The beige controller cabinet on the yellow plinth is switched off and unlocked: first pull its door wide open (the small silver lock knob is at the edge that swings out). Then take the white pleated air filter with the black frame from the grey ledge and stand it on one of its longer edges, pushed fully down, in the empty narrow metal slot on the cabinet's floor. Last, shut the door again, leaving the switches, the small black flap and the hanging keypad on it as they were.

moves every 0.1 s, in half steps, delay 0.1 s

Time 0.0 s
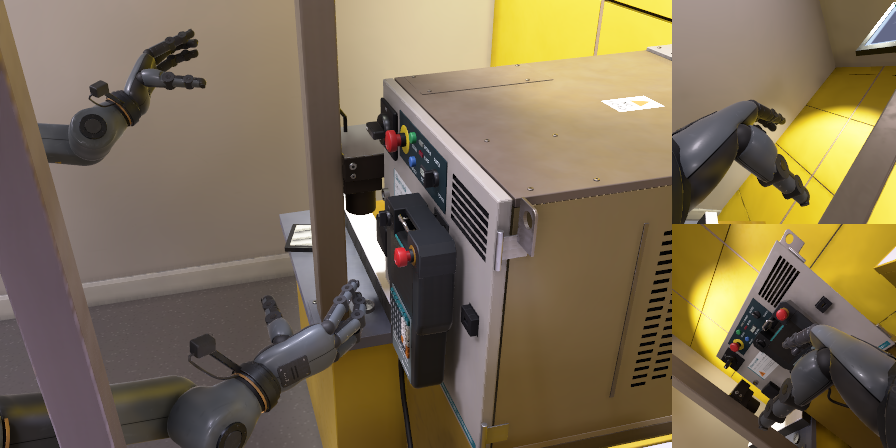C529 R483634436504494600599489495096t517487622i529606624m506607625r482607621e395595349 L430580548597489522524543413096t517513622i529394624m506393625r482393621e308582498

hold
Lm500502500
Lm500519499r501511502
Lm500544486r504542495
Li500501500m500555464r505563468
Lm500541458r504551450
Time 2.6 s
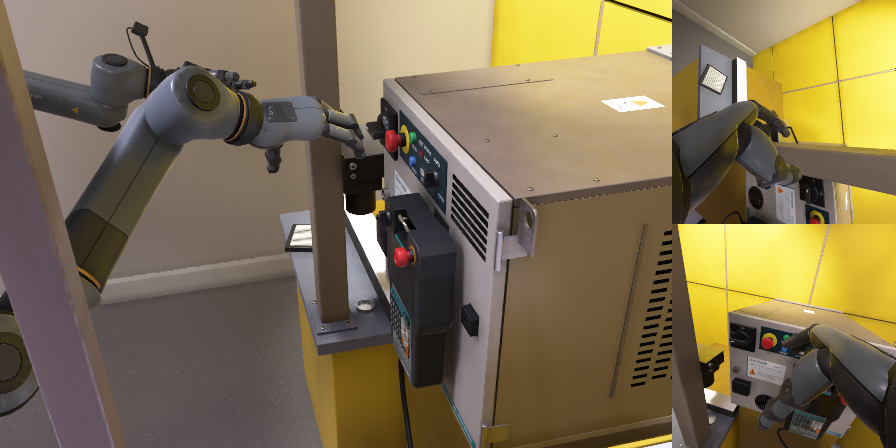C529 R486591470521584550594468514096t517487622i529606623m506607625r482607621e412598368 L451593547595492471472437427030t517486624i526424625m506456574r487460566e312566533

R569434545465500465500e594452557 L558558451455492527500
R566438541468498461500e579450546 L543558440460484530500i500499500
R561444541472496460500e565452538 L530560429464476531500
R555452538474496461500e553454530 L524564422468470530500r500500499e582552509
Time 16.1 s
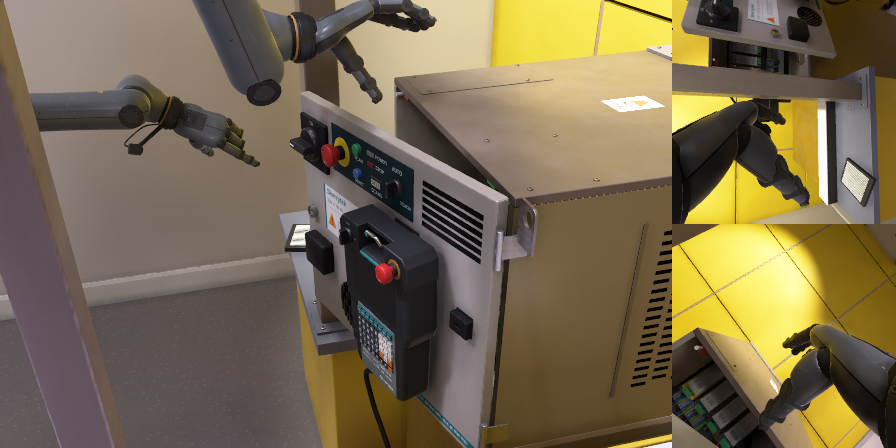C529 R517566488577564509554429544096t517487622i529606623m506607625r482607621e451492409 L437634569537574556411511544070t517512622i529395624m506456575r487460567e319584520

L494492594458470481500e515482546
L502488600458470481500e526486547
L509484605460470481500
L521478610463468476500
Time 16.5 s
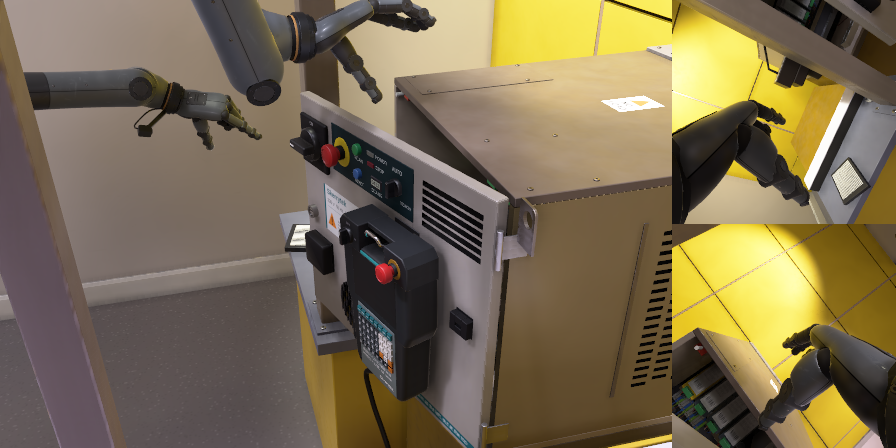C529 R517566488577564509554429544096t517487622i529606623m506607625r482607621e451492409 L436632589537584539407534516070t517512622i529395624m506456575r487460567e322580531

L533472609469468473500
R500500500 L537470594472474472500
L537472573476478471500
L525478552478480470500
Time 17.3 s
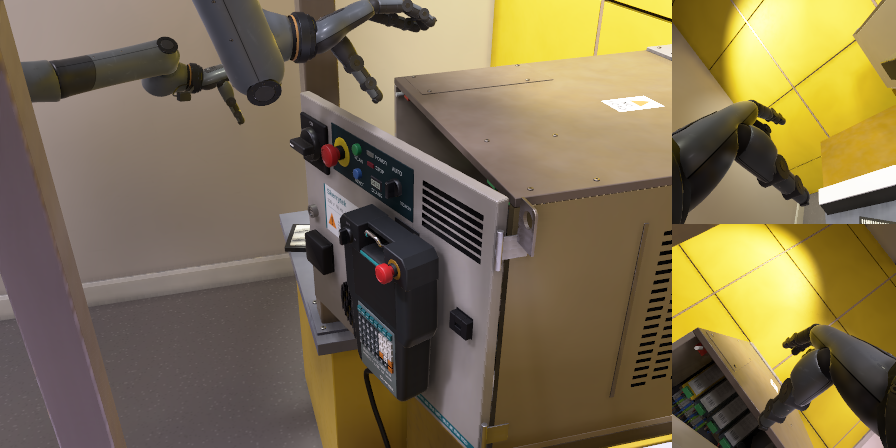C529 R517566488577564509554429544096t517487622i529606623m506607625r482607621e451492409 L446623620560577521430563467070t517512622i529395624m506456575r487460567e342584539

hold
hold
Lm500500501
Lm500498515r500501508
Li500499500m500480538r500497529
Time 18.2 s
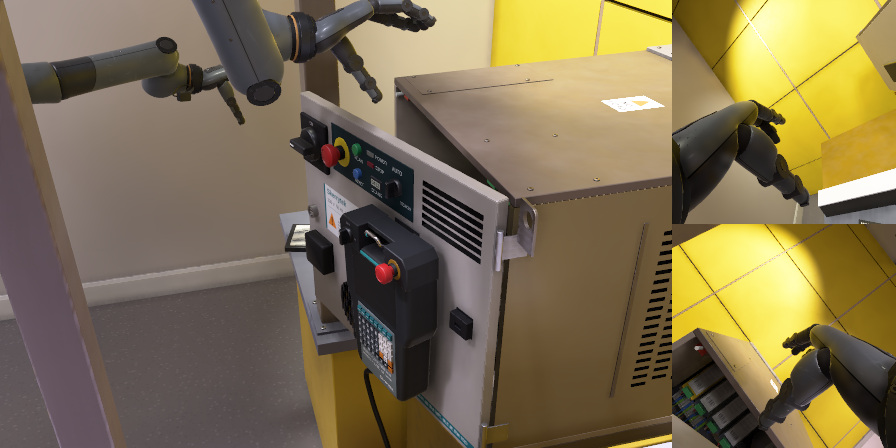C529 R517566488577564509554429544096t517487622i529606623m506607625r482607621e451492409 L446623620560577521431564466093t517513622i529394624m506413624r486432618e342584538

Lm500492499r498483498
hold
L500500500m500497500
L500504500
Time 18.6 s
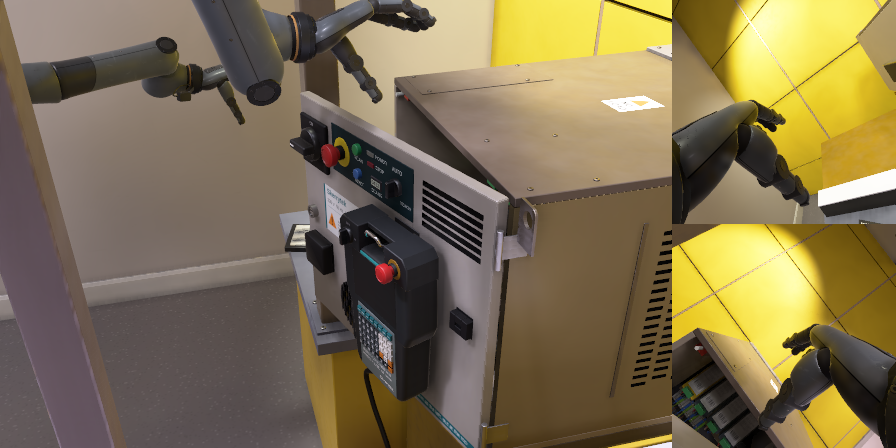C529 R517566488577564509554429544096t517487622i529606623m506607625r482607621e451492409 L446623620560577521431564466096t517513622i529395624m506394624r482394621e342584538

Re497500497 L500508500e500508500
R500498500 L500510500e498512500
Re494504493 L500514500e498516500
Re494504493 L500516500e500518500
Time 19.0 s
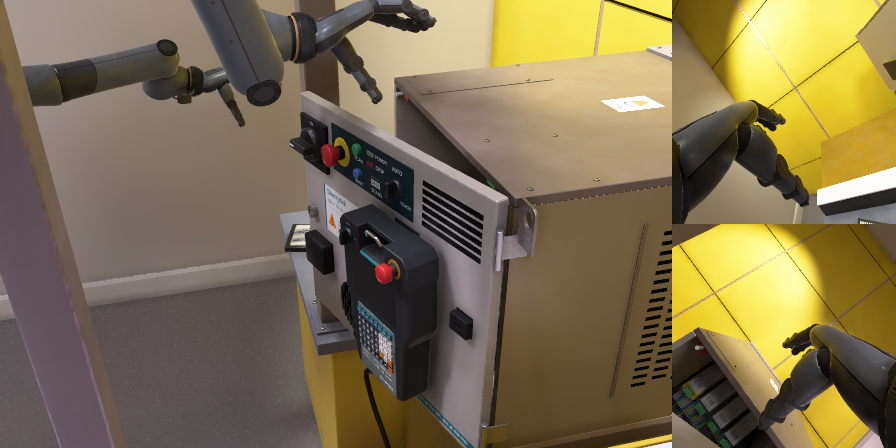C529 R517566488577564509554429544096t517487622i529606623m506607625r482607621e450492408 L446625620560577521431564466096t517513622i529395624m506393624r482393621e342586538

Re494506493 L500520500e500522500
Re494508491 L500522500e500524500
Re492510492 L500526498e500528500
Re491510490 L500530498e500530500
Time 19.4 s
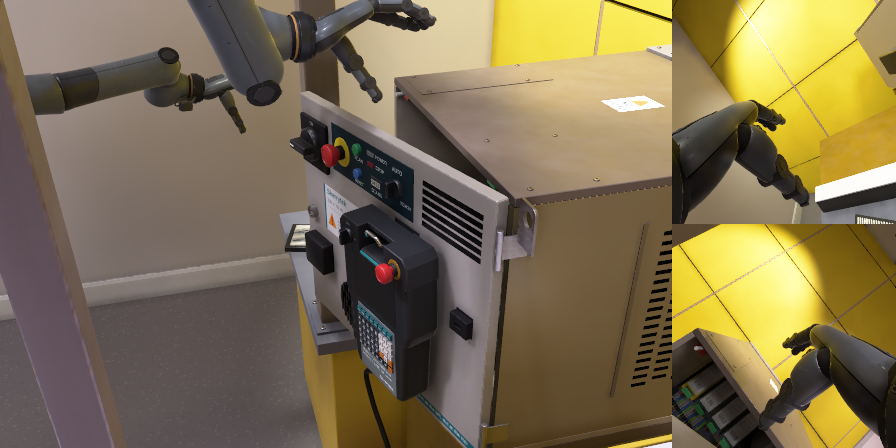C529 R517566488577564509554429544096t517487622i529606623m506607625r482607621e449494407 L446629620560577521431564466096t517513622i529395624m506393624r482393621e342591538

Re489512488 L500532500e500532500
Re489514488 L500534500e500536500
Re486516487 L500536500e498538500
Re486518487 L500540500e498538500
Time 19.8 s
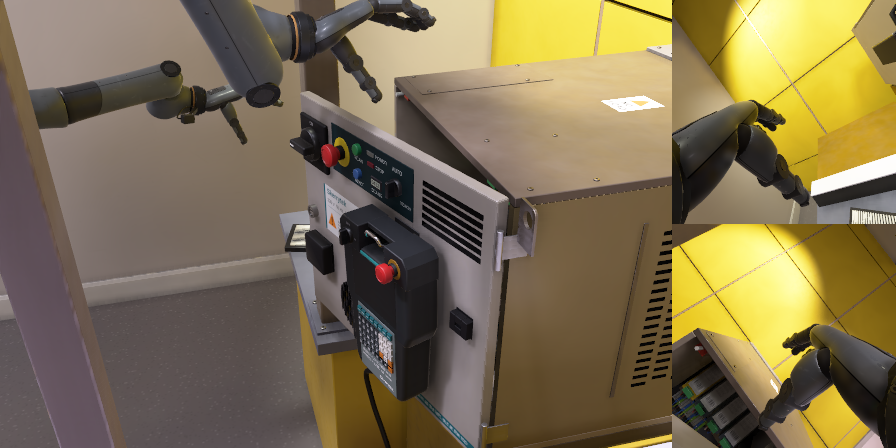C529 R517565488577564509554429544096t517487622i529606623m506607625r482607621e447497405 L447636620560577521431564466096t517513622i529395624m506393624r482393621e342598538

Re486518487 L500540500e500540500
Re486520487 L500542500e500542500
R502498500e485520487 L500542500e500542500
Re485522487 L500544500e500544498
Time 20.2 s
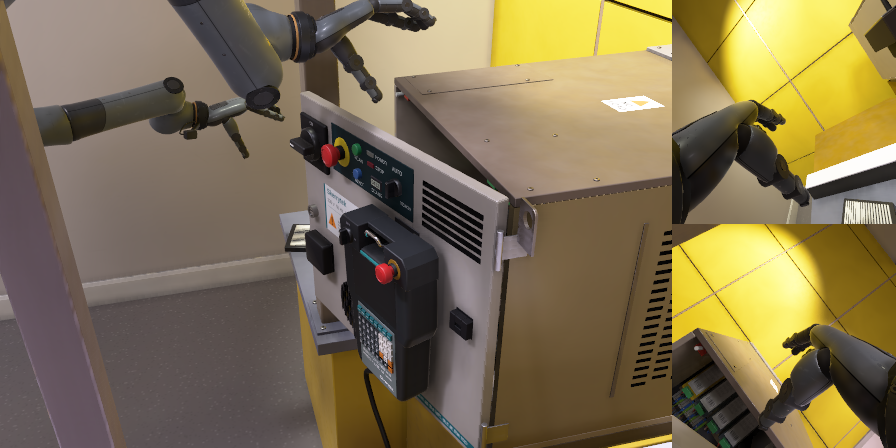C529 R517565488577564509554429544096t517487622i529606623m506607625r482607621e444501402 L447645620560577521431564466096t517513622i529395624m506393624r482393621e342607538

Re485522487 L500544500e501544498
Re486524487 L500546498e501544498
Re487524489 L500544498e501542498
Re485524489 L500546500e503544497
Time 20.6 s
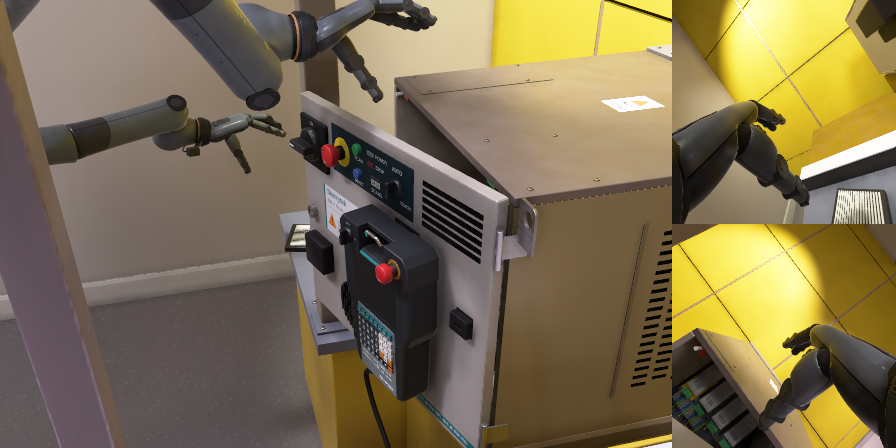C529 R517565488577564509554429544096t517487622i529606623m506607625r482607621e441506400 L447655620560577521431564466096t517513622i529395624m506393624r482393621e343616538

Re485524491 L500544500e504542499
Re485524491 L500542500e500540500
R500500500e485526491 L500540500e500540500
Re485526491 L498540500e500540500
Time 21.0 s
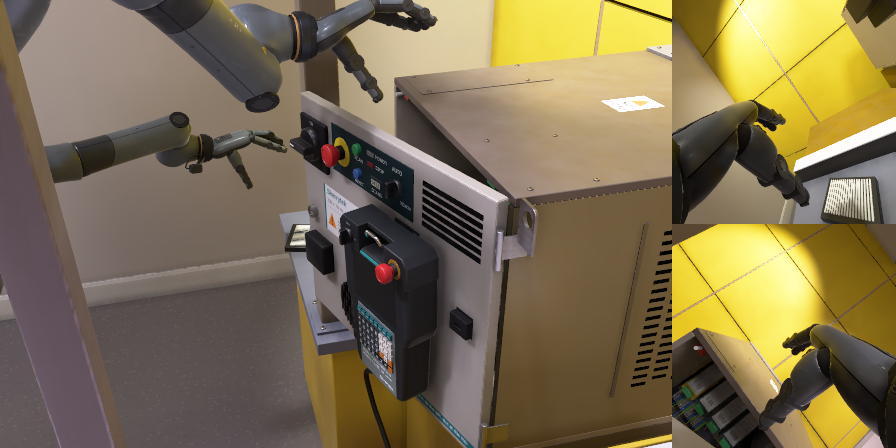C529 R517565488577564509554429544096t517487622i529606623m506607625r482607621e438511397 L447665620560577521431564466096t517513622i529395624m506393624r482393621e343626538

Re485526491 L500538500e498540500
Re485528491 L500538500e498540500
Re486528493 L500536500e496538501
Re486528493 L500534500e496538501
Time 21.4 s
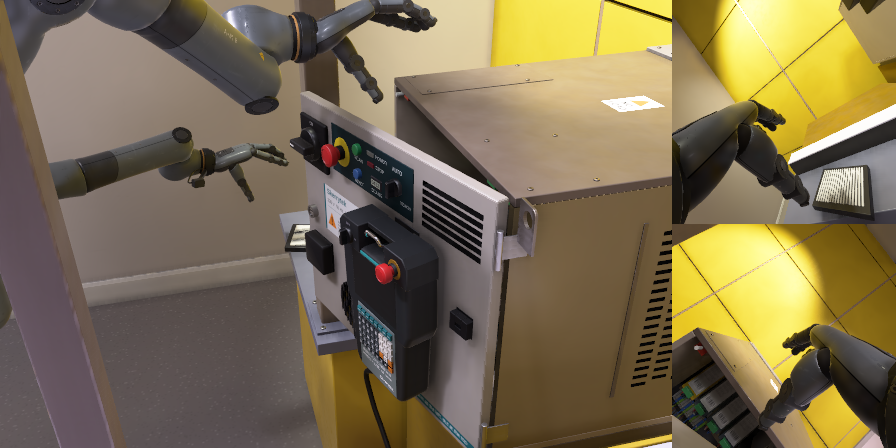C529 R517565488576564509554429544096t517487622i529606623m506607625r482607621e435517396 L447674620560577521431564466096t517513622i529395624m506393624r482393621e343634538

Re484528496 L500534498e494538501
R500500500e486526495 L500530498e496534501
Re489522497 L500526500e498528500
Re491518498 L500524500e500524500
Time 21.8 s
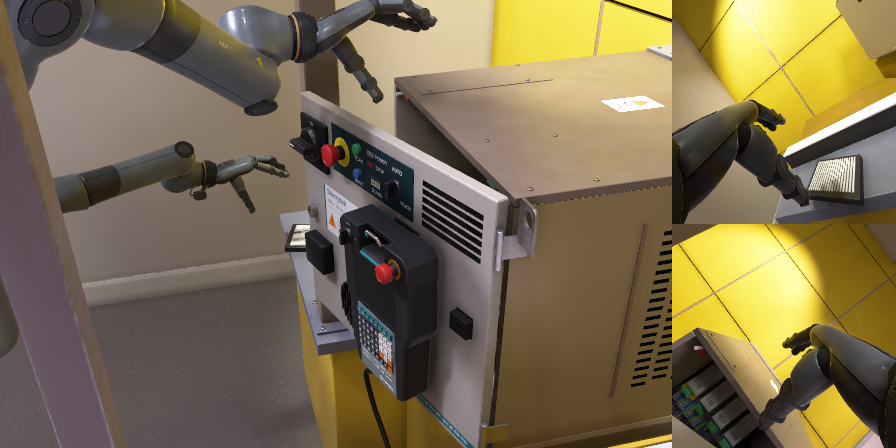C529 R517566488576564509554429544096t517487622i529606623m506607625r482607621e432523394 L446681620560577521431564466096t517513622i529395624m506393624r482393621e342642538

Re493516498 L500522500e500522500
Re495514497 L500518500e500518500
R500502500e496512499 L500514500e500516500
Re496508499 L500512500e500512500
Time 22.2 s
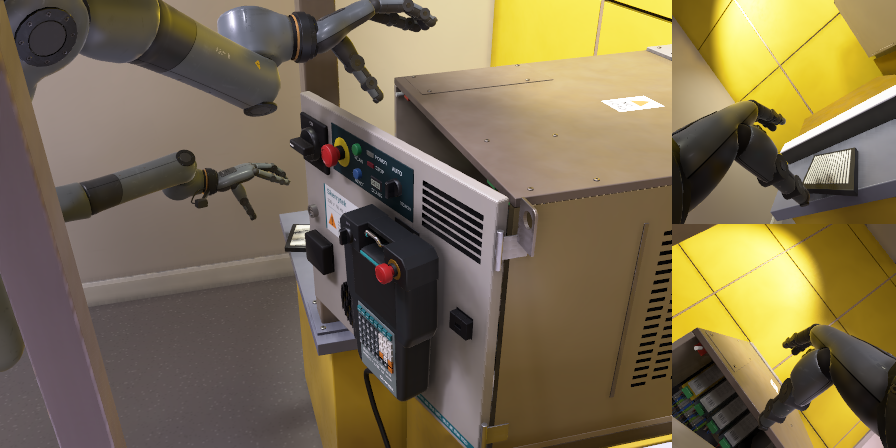C529 R517565488576564509554429544096t517487622i529606623m506607625r482607621e430527394 L447686620560577521431564466096t517513622i529395624m506393624r482393621e342647539

L500508500e500508500
L500504500
hold
hold
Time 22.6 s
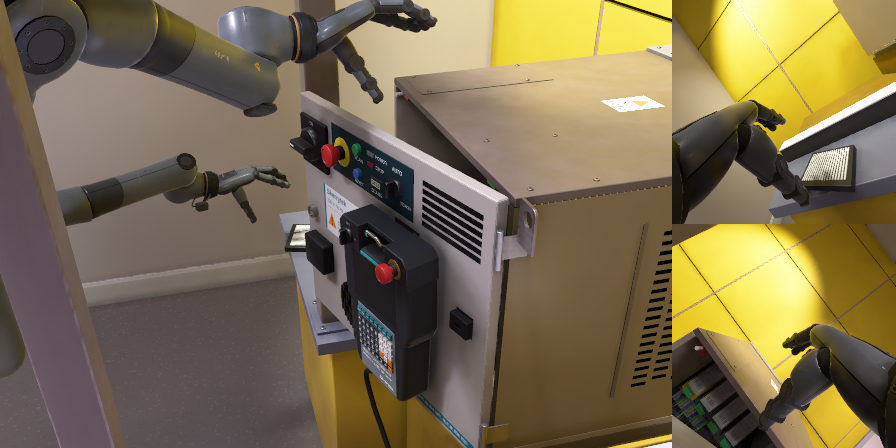C529 R517566488576564509554429544096t517487622i529606623m506607625r482607621e429528394 L447688620560577521431564466096t517513622i529395624m506393624r482393621e342649539

R533502473499508513500e522514482
R565504445498516525500e541528467
R582506424498512527500e537528458
R579510419497504521500e531526451
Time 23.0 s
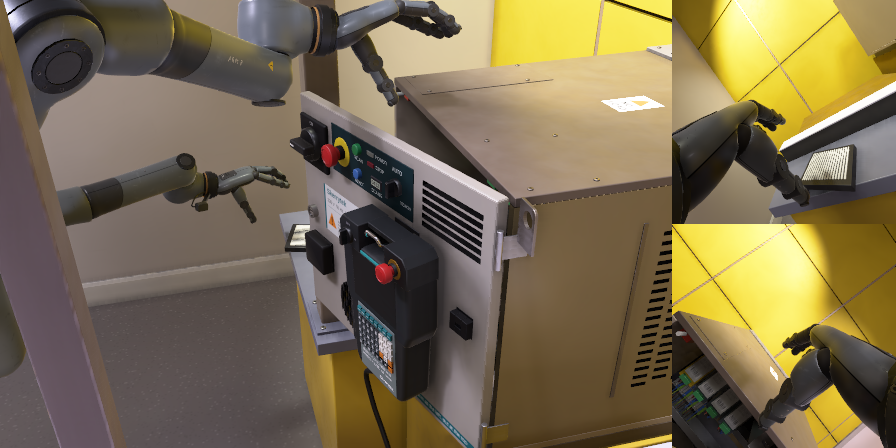C529 R525566481569573503565436541096t517487622i529606623m506607625r482607621e434531390 L446688620560577521431564466096t517513622i529395624m506393624r482393621e342649539

R556522435499496513500e532532447
R528536456499494504500e528530454
R506544476500496500500e517522467
R491544488e509512479
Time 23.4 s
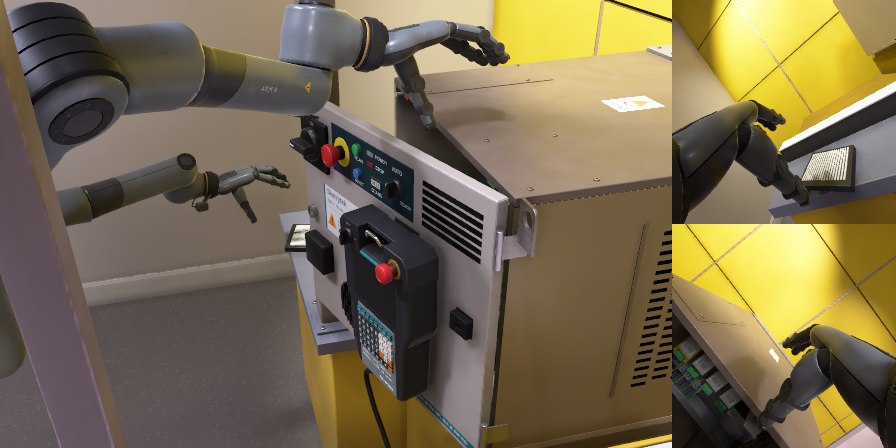C529 R536573468563578504570442543096t517487622i529606623m506607625r482607621e440537380 L447687620560577521431564466096t517513622i529395624m506393624r482393621e342649539

R481536490e502506483
R474520488500502500500
R471510484496506501500
R469504485494512499500
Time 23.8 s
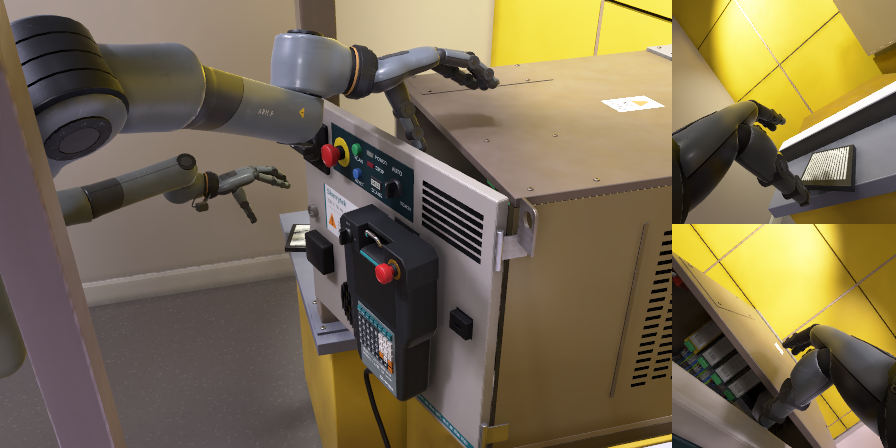C529 R532579465563578503570442542096t517487622i529606623m506607625r482607621e441539376 L447688620560577521431564466096t517513622i529395624m506393624r482393621e342649539

R467502481492516500500
R459504477492516502500
R454502470490518502500t500494498e472474503
R452502464490522502500t501493498e471472507
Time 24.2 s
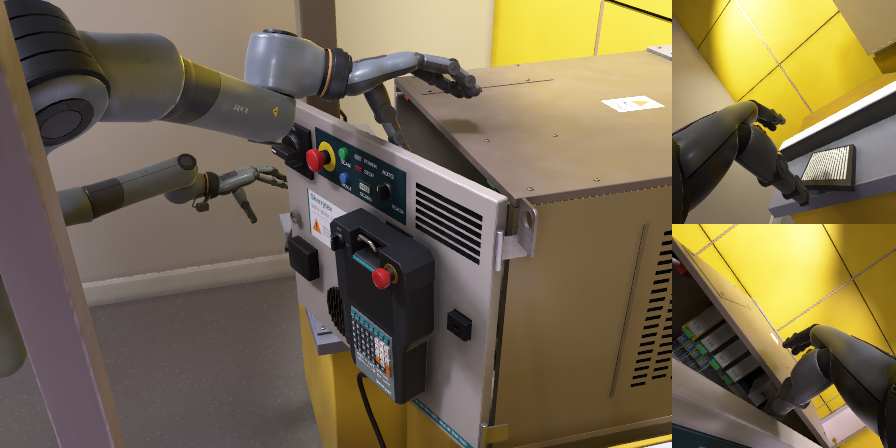C529 R525580461562578492574444537096t517492623i529606623m506607625r482607621e438536375 L447688620560577521431564466096t517513622i529395624m506393624r482393621e342649539

R454502462490522502500t500492498e479482499
R457502457488522503500t500494498e491496488
R464504453489522505500t500494498e492498485
R467504448489524507500t499495498
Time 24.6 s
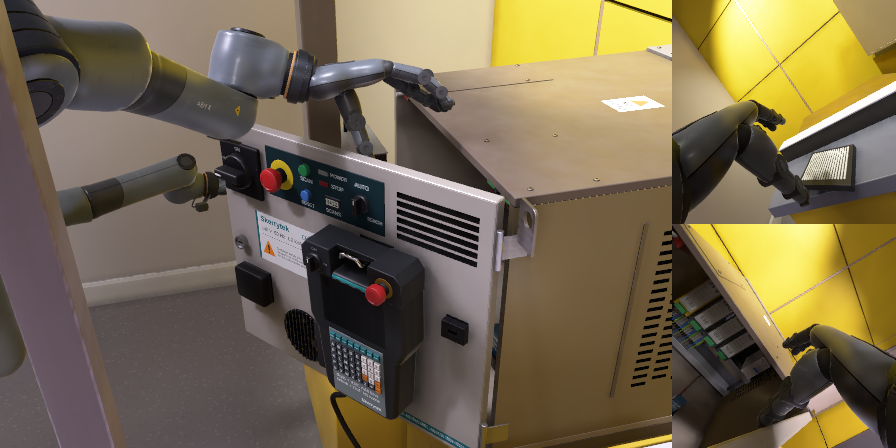C529 R515580452559578477580448528096t518488622i529606623m506607625r482607621e433532374 L447688620560577521431564466096t517513622i529395624m506393624r482393621e342649538

R468502446491522506500t498495498
R470502446491522504500t497495498
R474502445491522506500
R478502446492522508500t496494498e500506482
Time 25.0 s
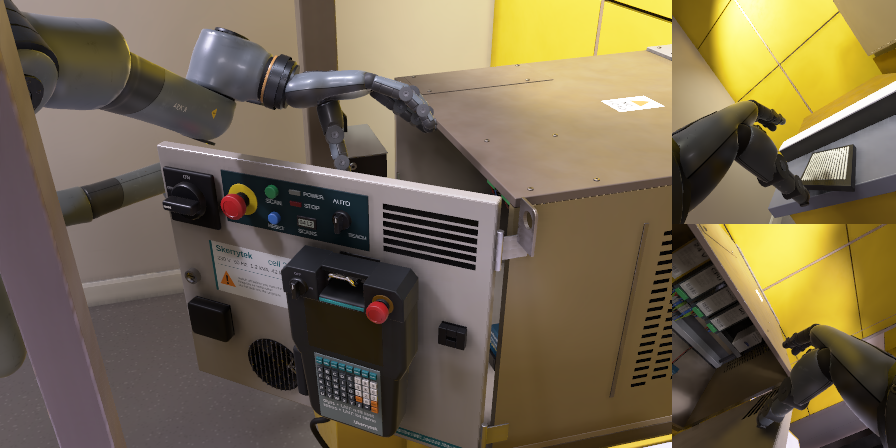C529 R508581440551578463586452517096t519487622i529606623m506607625r482607621e430531371 L447688620560577521431564466096t517513622i529395624m506393624r482393621e342649539

R482502445492522508500t496495498e503508481
R486504444492522508500t496497498
R490502441492520508500t496498499
R492502436494520508500t497500500 L499494494
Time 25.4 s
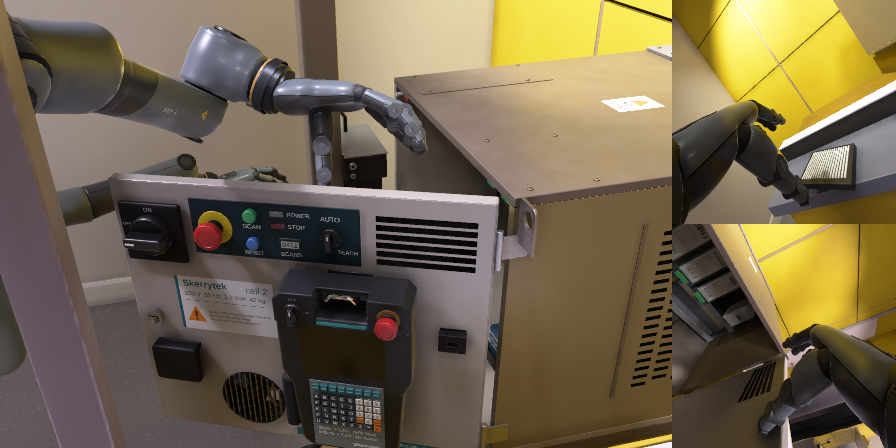C529 R504582429539578451591458506096t517483620i529606623m506607625r482607621e430531367 L446688621560577521431564466096t517513622i529395624m506393624r482393621e342649538

R493500432496520507500t497501500 L500490492
R495500429498518507500
R497500431499516506500t497502500e493500487
R499504430499514506500t497502501
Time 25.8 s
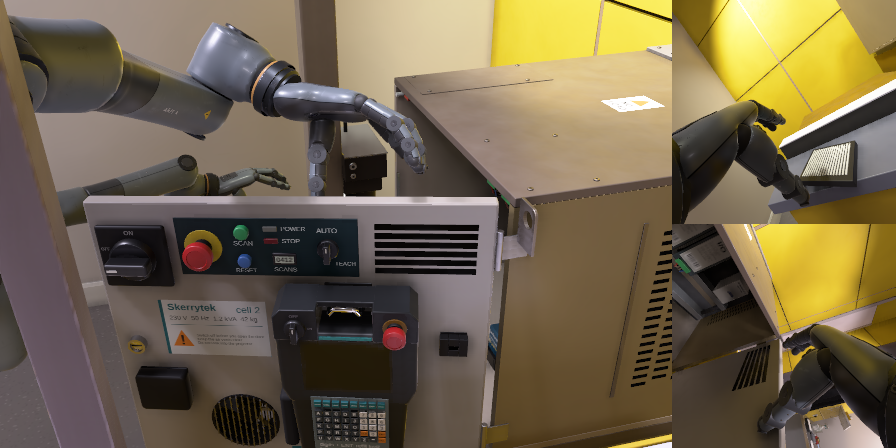C529 R503582420528577443593463495096t517484621i529606623m506607625r482607621e429532364 L446690622560577520431563466096t517513622i529395624m506393624r482393621e342649538

R501504438499512506500t496503501
R503504479502500500500t500502501
R503504481t502502501
R504504483
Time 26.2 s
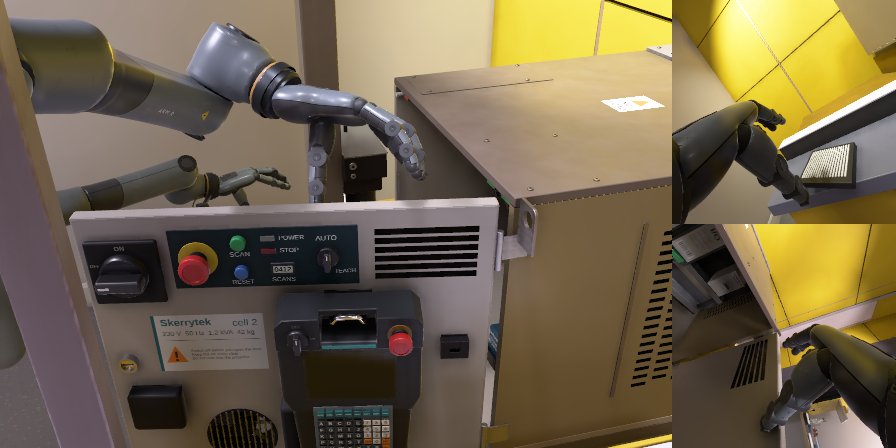C529 R502582418527577443593463493096t515486621i529606623m506607625r482607621e428532362 L447689621561577520431564466096t517513622i529395624m506393624r482393621e341649538

R504504483t502500500
Rt501500500 L501490489
hold
R504506483e492488516
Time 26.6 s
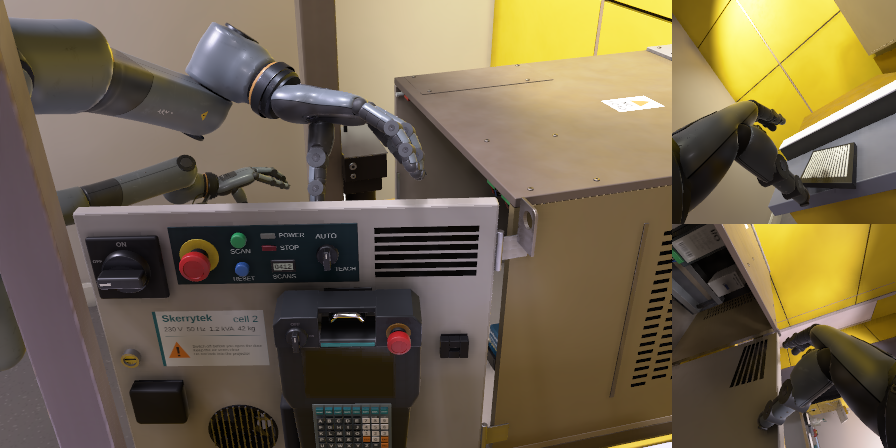C529 R502582418527577443593463493096t518487622i529606623m506607625r482607621e428532363 L446689621561577521431564466096t517513622i529395624m506393624r482393621e341649538

Re486482520
R503504489
R505504488t498501500
hold
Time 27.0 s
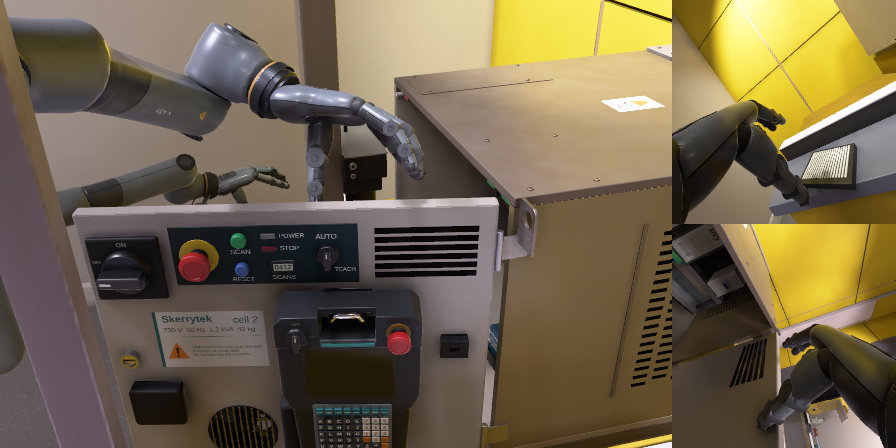C529 R502582417527578443593463493096t518487622i529606623m506607625r482607621e428531364 L446688621561577521431564466096t517513622i529395624m506393624r482393621e342649538

Rt497500500
hold
hold
hold
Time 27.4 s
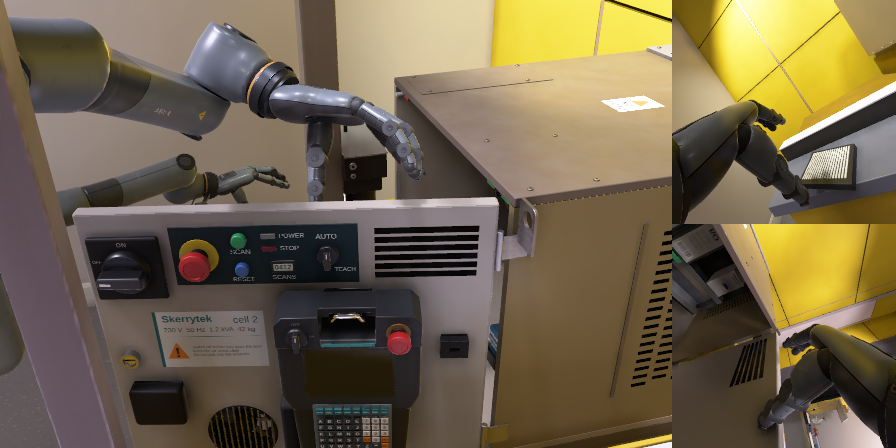C529 R502582418527578443593463493096t518487622i529606623m506607625r482607621e428531365 L446688621561577521431564466096t517513622i529395624m506393624r482393621e342649539

Rt497500500
Re482484511
Re464468528
R502504491t497503500e455464534
Rt497504501e452464539
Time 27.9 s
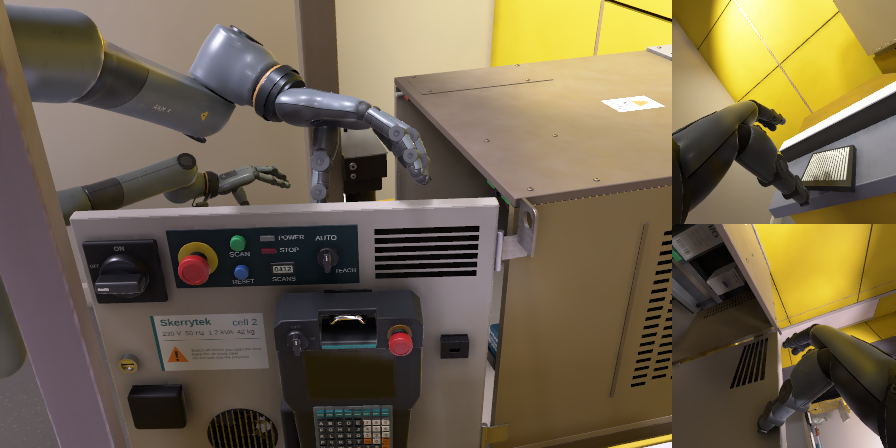C529 R503583416526578444593464492096t517485621i529606623m506607625r482607621e425527368 L447688620560577521431564466096t517513622i529395624m506393624r482393621e342649538

Re451466543
R501500498e463478534
Rt499501500e484492512
hold
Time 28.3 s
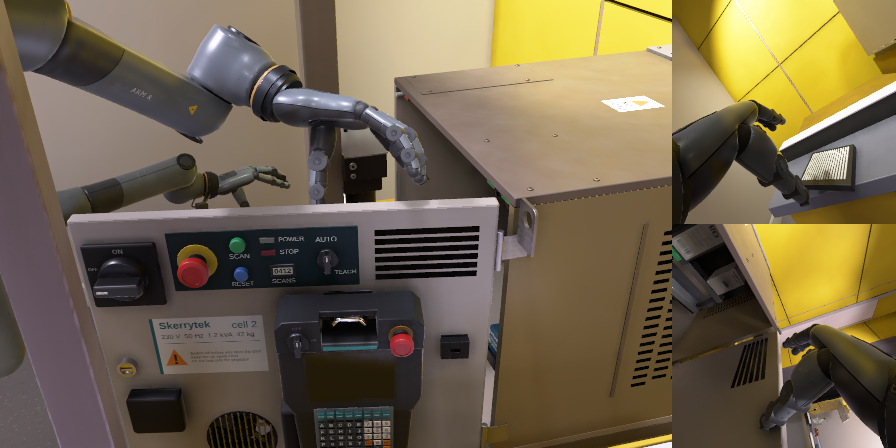C529 R503582416527578443593463493096t515487622i529606623m506607625r482607621e415521376 L446688620560577521431564466096t517513622i529395624m506393624r482393621e342649538

Rt500502500
Rt500503501
Rt500504501
Rt500504501
hold
Rt500503500
hold
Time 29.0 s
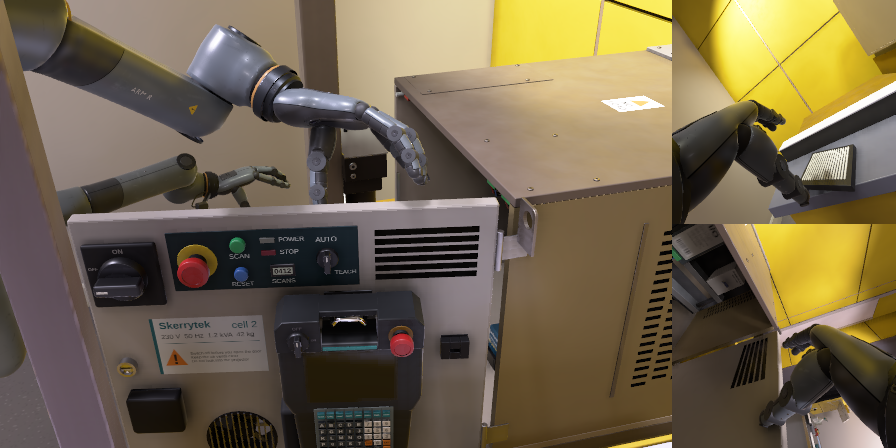C529 R503582416527578444593463493096t518491622i529606623m506607625r482607621e415521377 L446688620560577521431564466096t517513622i529395624m506393624r482393621e342649538

hold
hold
R500500498
hold
hold
hold
hold
hold
hold
hold
hold
hold
hold
hold
hold
hold
hold
hold
hold
hold
hold
hold
Rt498501500
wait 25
R501500489491526496500e531510527
R499500480480552495500e564524550
R499502478481552498500e568532541
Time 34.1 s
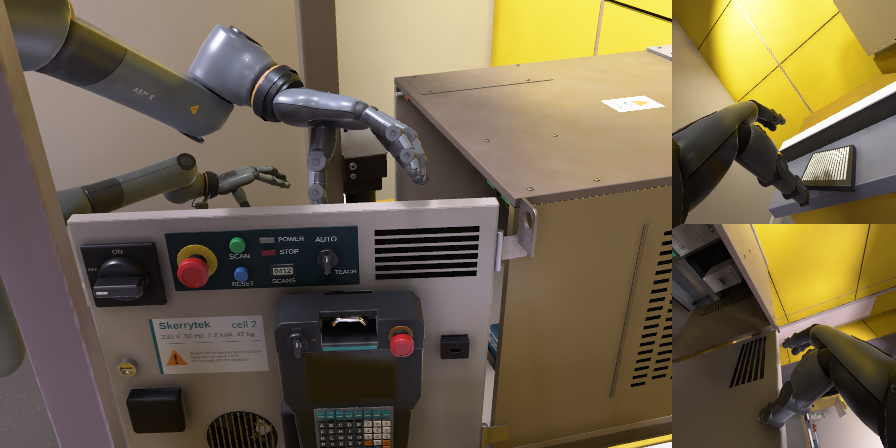C529 R502582415523576440591461486096t518491622i529606623m506607625r482607621e417522379 L446687620560577521431564466096t517513622i529395624m506393624r482393621e342649538

R498502476486542501500e549528525
R496500468492532502500
R495502464497522503500
R498502466499512504500 L498496499
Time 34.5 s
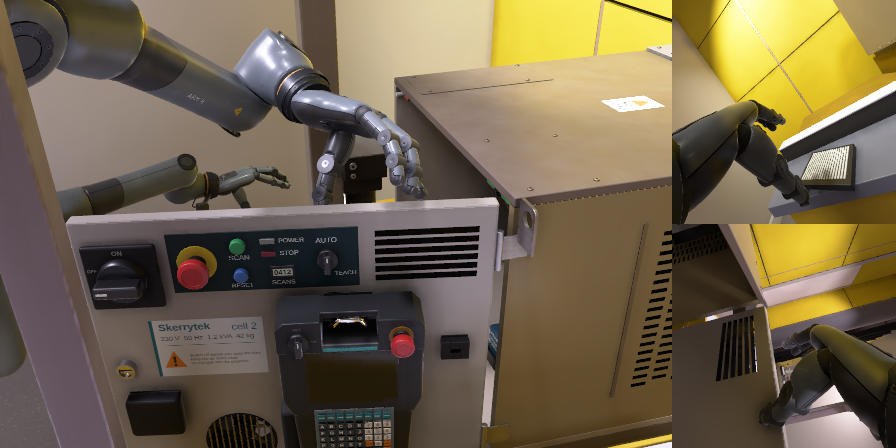C529 R501582410501570428582459461096t518491622i529606623m506607625r482607621e428527386 L447688620560577521431564466096t517513622i529395624m506393624r482393621e342649538

R500502473499506504500t496501500
R500502484
hold
L500500500
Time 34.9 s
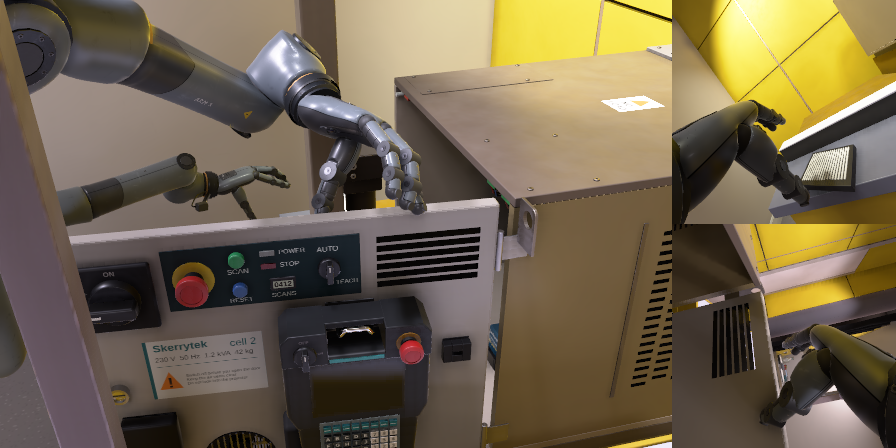C529 R501583405493569428580461455096t517491622i529606623m506607625r482607621e429528384 L446688620560577521431564467096t517513622i529395624m506393624r482393621e342649538

hold
R500500498500500500500t500501500
hold
Rt501501500
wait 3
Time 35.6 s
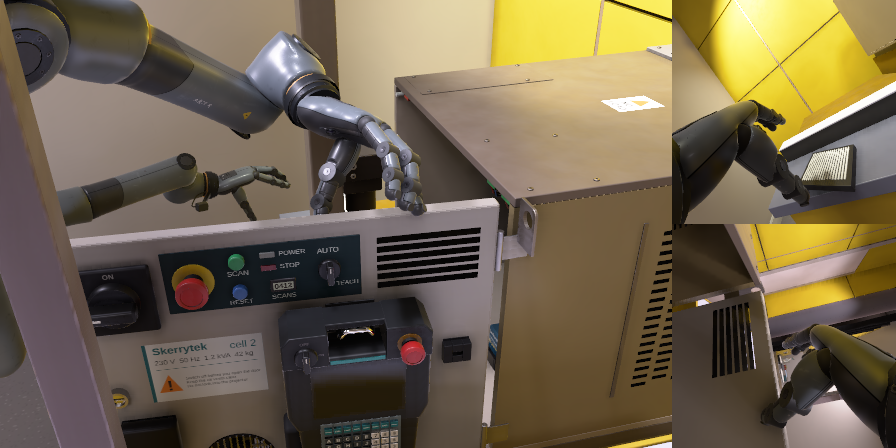C529 R501583405494569428580461455096t517491622i529606623m506607625r482607621e429528384 L446688620560577521431564466096t517513622i529395624m506393624r482393621e342649538

Rt501500501
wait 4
R500500498
hold
Rt500502500
Rt500501500
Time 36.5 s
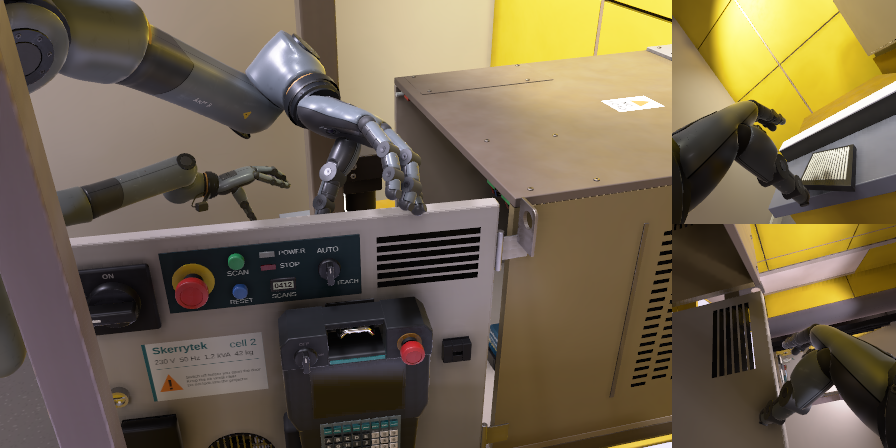C529 R501582405494569428580461455096t518491622i529606623m506607625r482607621e429528384 L446688620560577521431564466096t517513622i529395624m506393624r482393621e342649538

hold
hold
hold
hold
hold
hold
hold
hold
hold
hold
Rt499501500
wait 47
Rt499501500
hold
hold
hold
hold
hold
hold
hold
hold
hold
hold
hold
hold
hold
hold
hold
hold
hold
hold
hold
hold
hold
hold
hold
hold
hold
hold
hold
hold
hold
hold
hold
hold
hold
hold
hold
hold
hold
hold
hold
hold
hold
hold
hold
hold
L518540491
L535582483
L543600481
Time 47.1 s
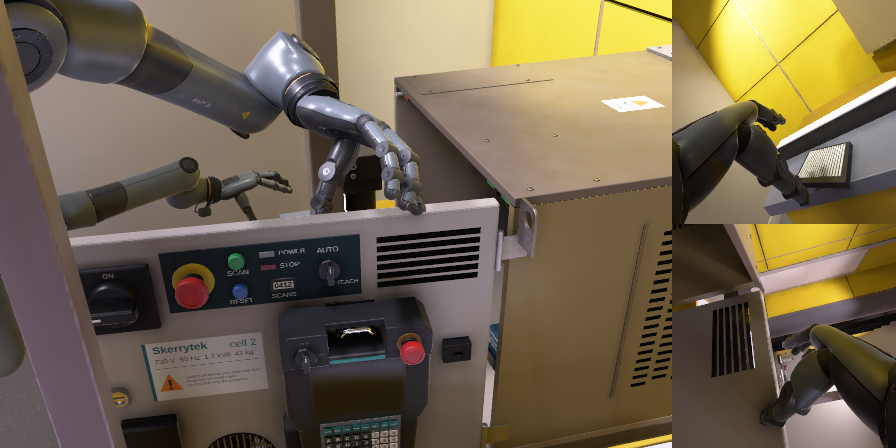C529 R501582405494569428580461455096t517491622i529606623m506607625r482607621e429528384 L449694619560577521431564466096t517513622i529395624m506393624r482393621e345651538

L540598488
L536592489
L531580490
L519560493
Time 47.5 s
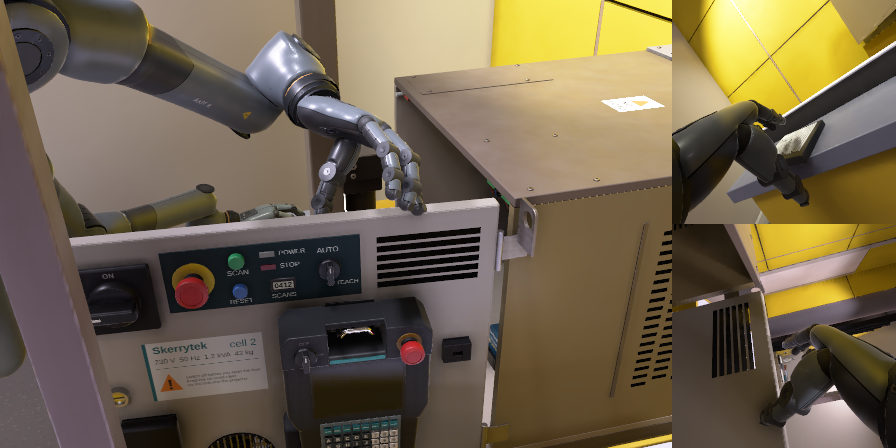C529 R501582405494569428580461455096t517491622i529606623m506607625r482607621e429527384 L458714616561577521431564466096t517513622i529395624m506393624r482393621e364657533

L509542496
L501526498
Rt500501500 L500512500
hold
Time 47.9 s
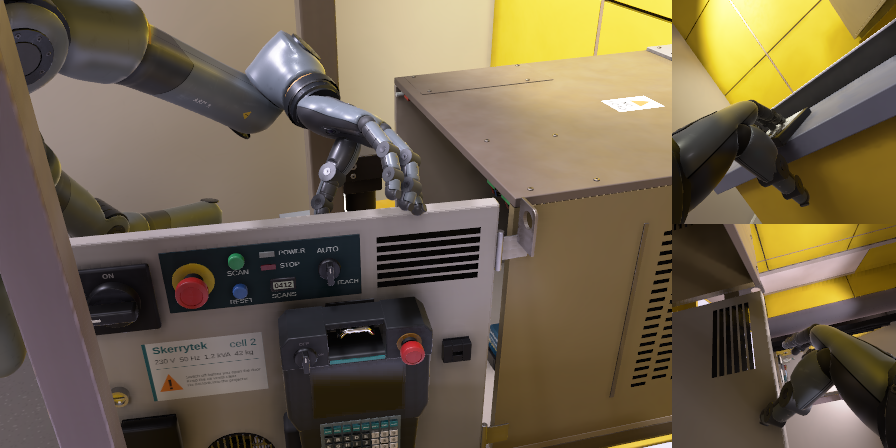C529 R501582405494569428580461455096t517491622i529606623m506607625r482607621e429527384 L460722615561576521431564467096t517513622i529394624m506392624r482393621e375655535

hold
Lm500502501
hold
Lm500503501
L497506497
L493508489499498502500
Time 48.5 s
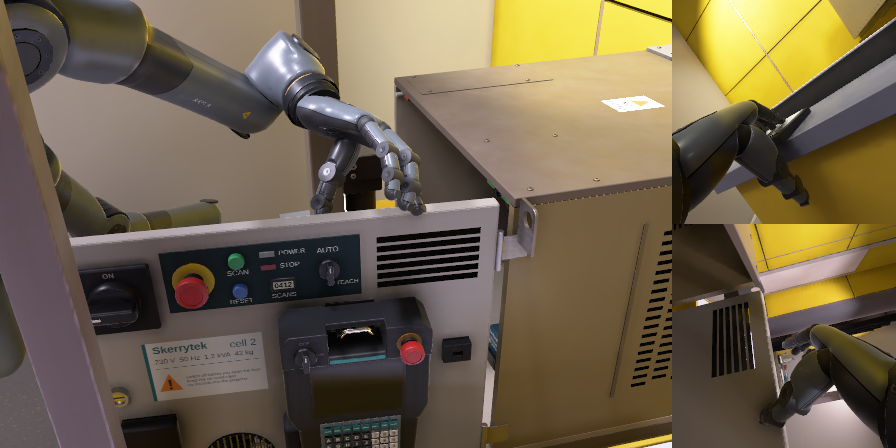C529 R501582405494569428580461455096t518491622i529606623m506607625r482607621e429528384 L460722615561576521431564467096t517512622i529394623m506392624r482393621e375654535

L487508479499496502500
L480508470499494502500m500504501
L477508464499494502500m500505501r500502501
L476506463499494502500m500506501e446522466
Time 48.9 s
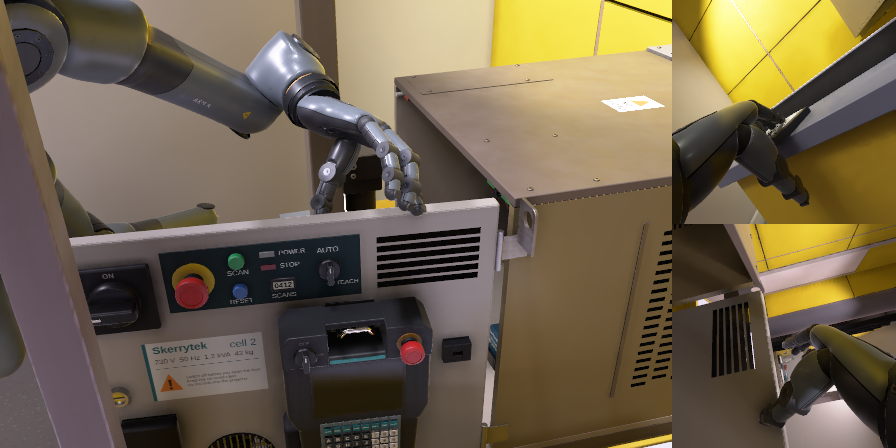C529 R501582405494569428580461455096t518491622i529606623m506607625r482607621e429528384 L457722611560576523432564464096t517512622i529393623m506390624r482392621e369659530

L476506463499494502500r500503501e449516467
L479508464498494500500m500507501e455514470
L482508469498496500500i500501501
L486506475499496502500m500507501
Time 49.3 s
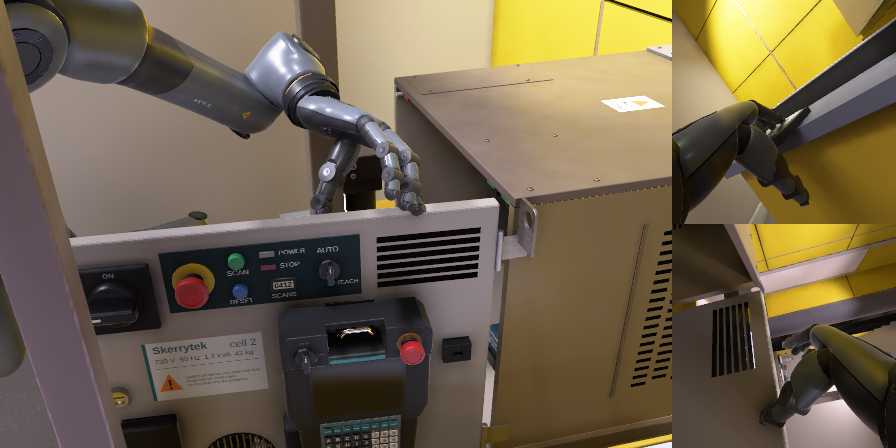C529 R501583405494569428580461455096t518491622i529606623m506607625r482607621e429527384 L453722603559576526434564461096t517512622i529393623m506391624r482392621e359663522

L492498485499498502500
L496490493i500502501r500503501
L498482499i500501500m500506501r500502500
L500476498m500504501r500499500
